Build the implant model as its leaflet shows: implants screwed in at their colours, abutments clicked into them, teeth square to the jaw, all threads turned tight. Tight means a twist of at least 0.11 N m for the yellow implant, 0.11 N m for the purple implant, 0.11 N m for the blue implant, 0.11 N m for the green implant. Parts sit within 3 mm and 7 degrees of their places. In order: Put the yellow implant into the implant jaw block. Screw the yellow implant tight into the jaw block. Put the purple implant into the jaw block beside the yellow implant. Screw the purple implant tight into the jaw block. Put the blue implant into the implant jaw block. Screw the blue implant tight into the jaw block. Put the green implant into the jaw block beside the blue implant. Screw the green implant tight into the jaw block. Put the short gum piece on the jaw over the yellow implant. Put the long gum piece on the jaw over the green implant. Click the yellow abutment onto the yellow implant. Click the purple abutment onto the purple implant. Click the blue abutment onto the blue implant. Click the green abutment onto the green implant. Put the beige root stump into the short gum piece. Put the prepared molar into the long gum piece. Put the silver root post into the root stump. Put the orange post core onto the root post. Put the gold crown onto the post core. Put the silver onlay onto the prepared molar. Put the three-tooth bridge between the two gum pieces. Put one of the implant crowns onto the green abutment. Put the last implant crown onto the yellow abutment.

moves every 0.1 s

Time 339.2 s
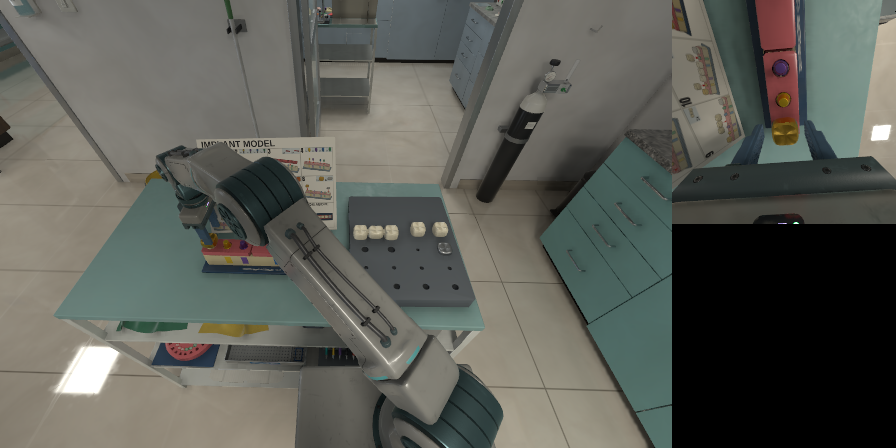C548 R416652377500600500497500400053e477564320

R559496501500499500500
R560499500
R559499500
R560499500
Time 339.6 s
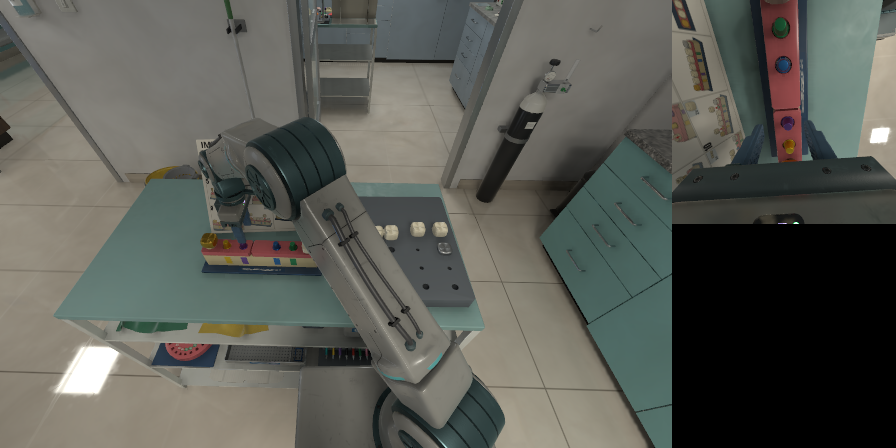C548 R440651378499600500498500400053e490550318

R560500501
R560500501
R560499501500500499503
R560499500
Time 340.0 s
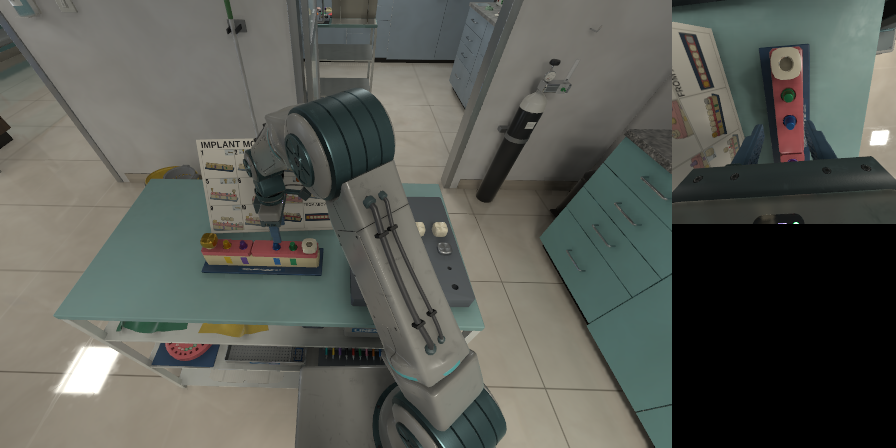C548 R464651378500600500498500400056e502542317

R559500500500499500500e526485495
R559500500e525487495
R559500501
R560500501
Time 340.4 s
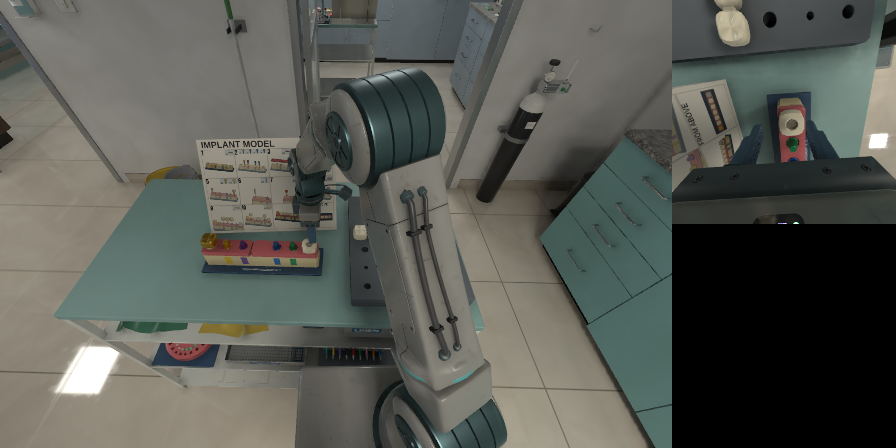C548 R487651378500600500499500400056e513536315

R560500501
R559499501
R559499500
R559500501
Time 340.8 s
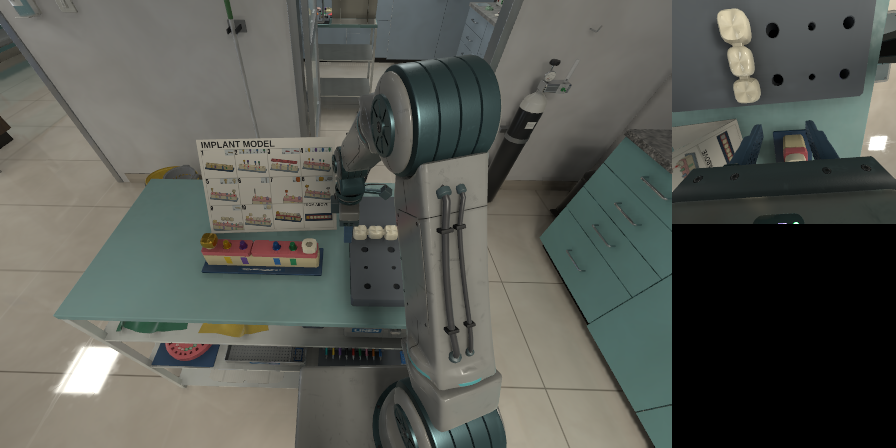C548 R511651378500600500499500400056e524533314

R560500501
R559500501500499500500
R559500500
R559500500
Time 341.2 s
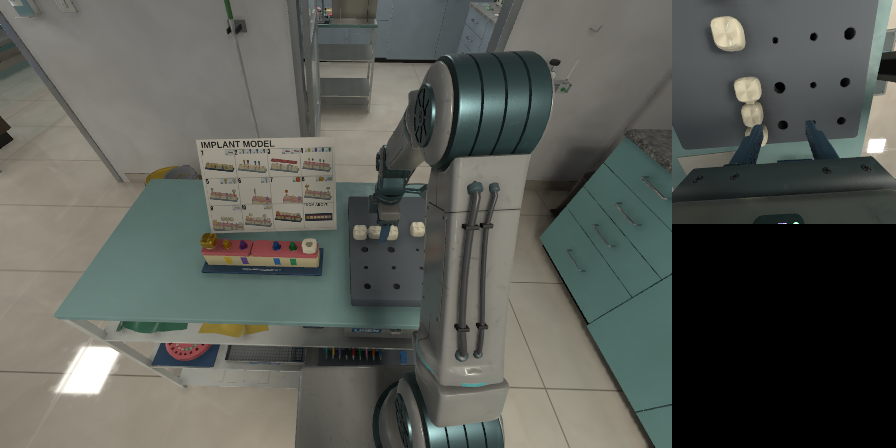C548 R535651379500600500500500400056e534532314

R559500501e520502503
R559500501
R559500501
R560501501
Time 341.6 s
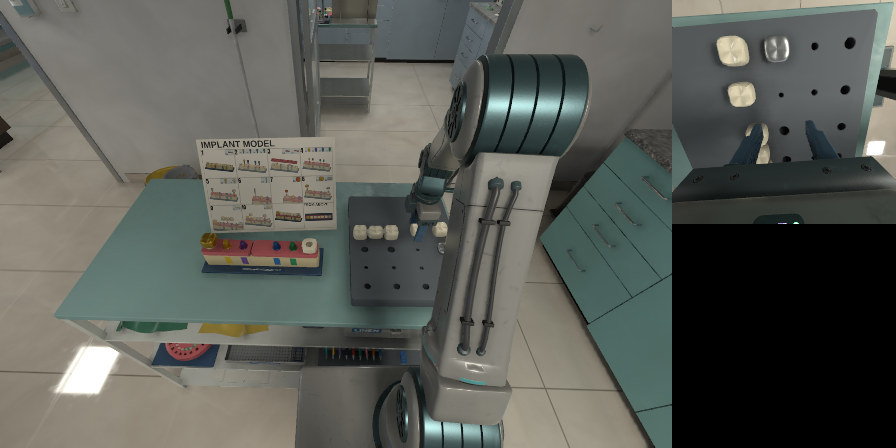C548 R559651379500600500500500400056e543533315

R558504501
R550514501500499500500
R540524501
R526531500
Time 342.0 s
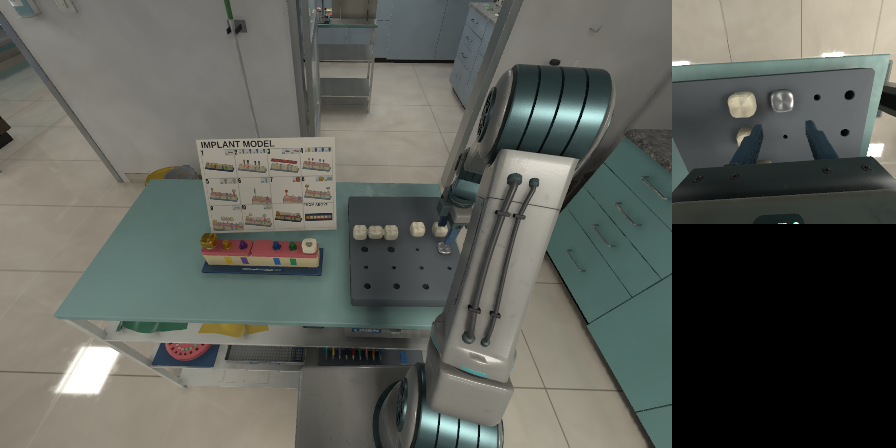C548 R579656379500600500501500400056e553538320

R513529500
R504518500
hold
R500500500
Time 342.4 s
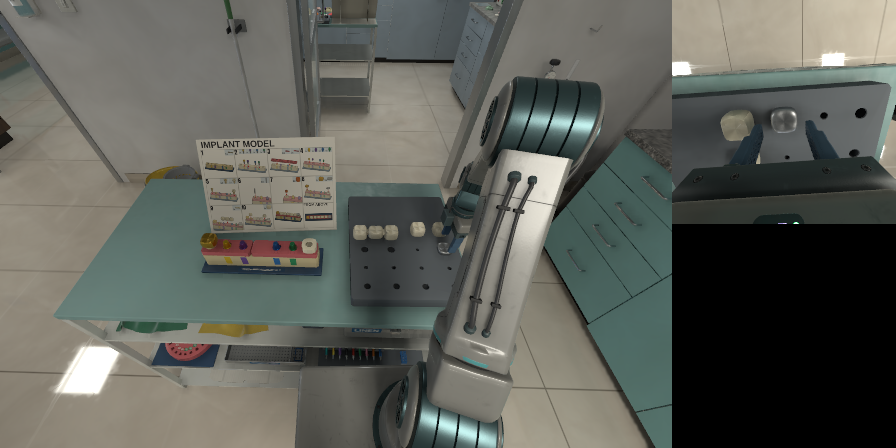C548 R583664379500600500501500400056e556542324

hold
hold
R500508500500503500500
R500516500500505500500
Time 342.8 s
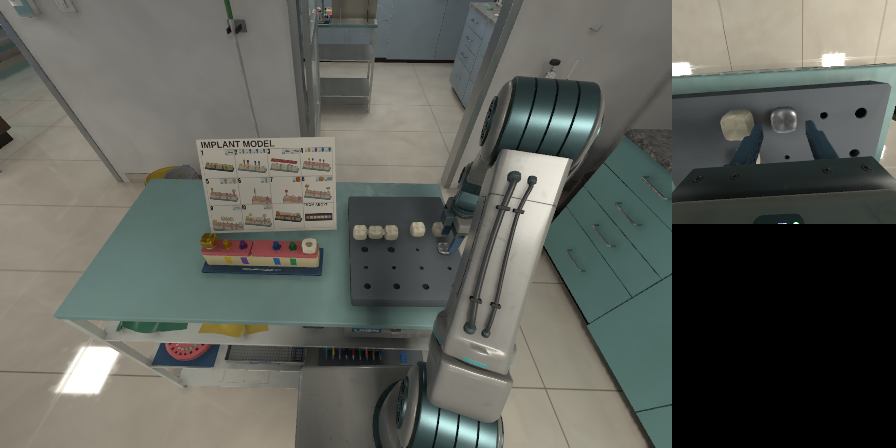C548 R583664379500600500501500400056e556542325

R500522500500505500500
R500519500
R500513499
R500506500
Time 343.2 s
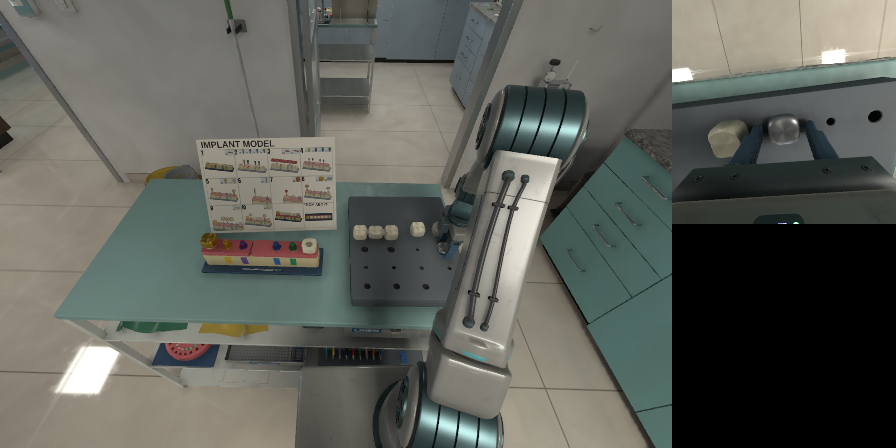C548 R583672379500600500496500400056e558546328

hold
hold
R500500500500500500460
R500500500500500500460
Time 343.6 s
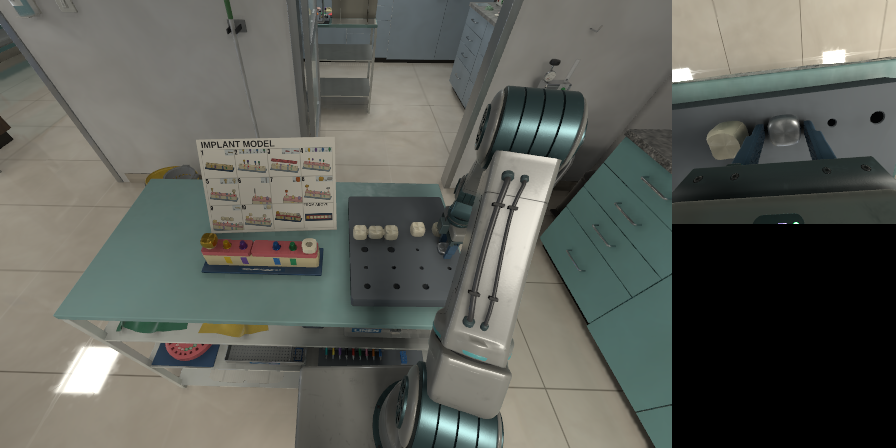C548 R583672379500600500496500400041e558546329

R500500500500500500460
R500500500500500500490
R500499500500500500490
R500499500500500500490
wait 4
R500486500e493493495
R499471500
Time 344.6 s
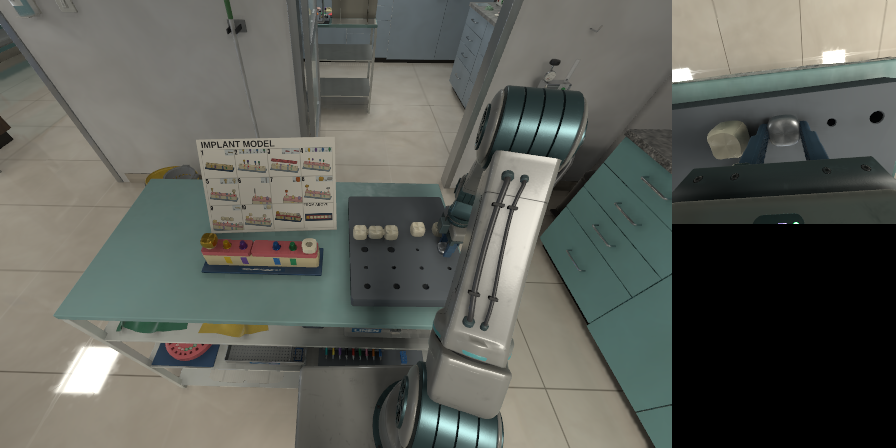C548 R583671379500600500496500400041e557545328

R496454500
R490449499
R475453499
R459465498
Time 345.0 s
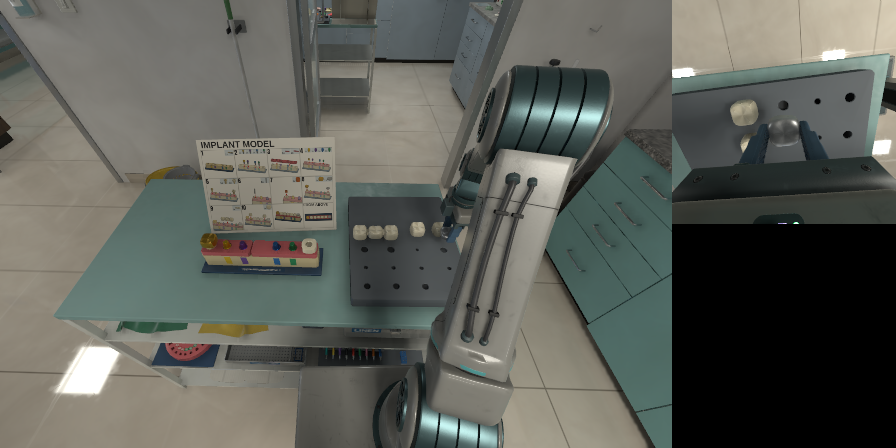C548 R578652379500600501495501400041e551536318

R446481498
R442493498
R440499498
R440500497
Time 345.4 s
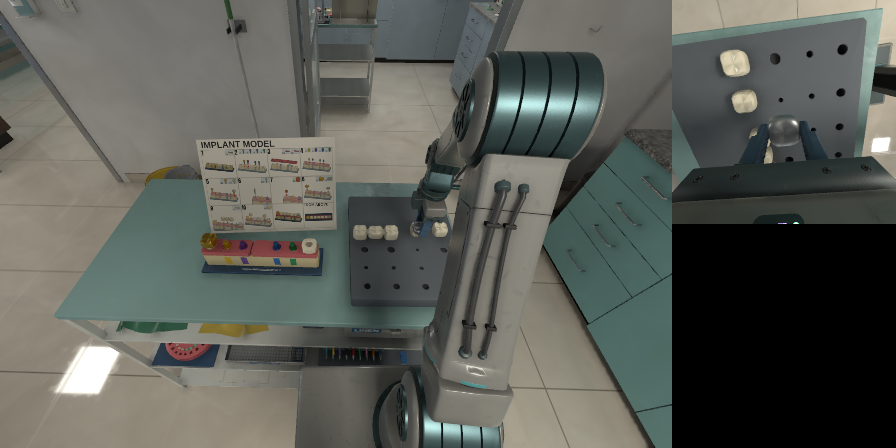C548 R556647378500600500496500400041e541532313

R439500497500499500500
R439500497
R440500498
R440500498e474501499
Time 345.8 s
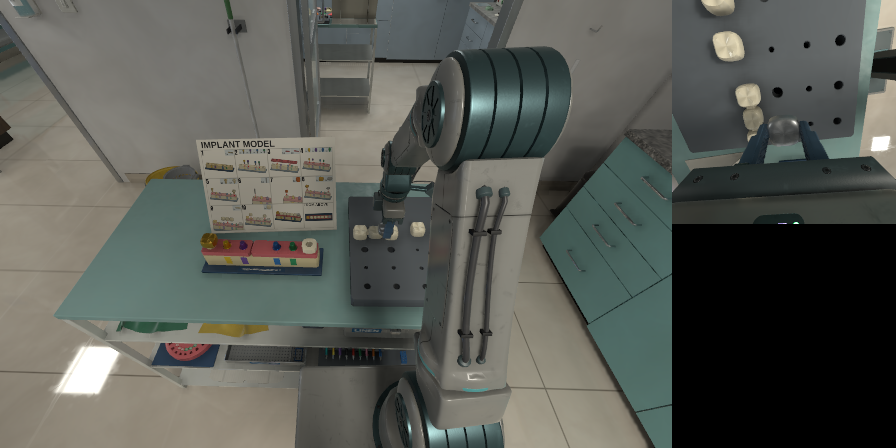C548 R532647377500600501496501400041e532531311

R440500498
R439500498
R440500497
R440500497499499500500
